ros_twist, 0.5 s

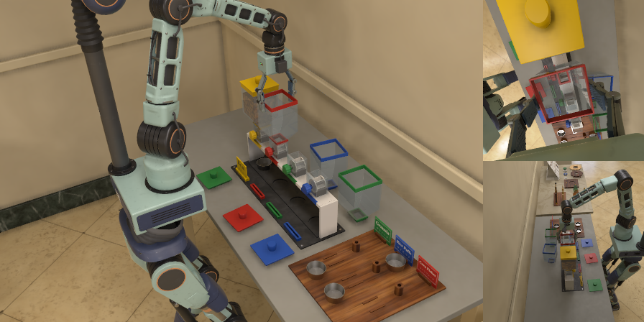R 461 108 1100, 1 1 -100, 100 2 1, 99. Base. Camera -270 -1274 1945, 32 76 -57, 90 -44 -8

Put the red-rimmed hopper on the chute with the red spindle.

twist: {linear: {x: 0.003, y: 0.002, z: -0.003}, angular: {x: -0.01, y: 0.01, z: 0.00}}
gripper: {position: 0.094}
cmd_vel: {linear: {x: 0.000, y: 0.000}, angular: {z: 0.000}}
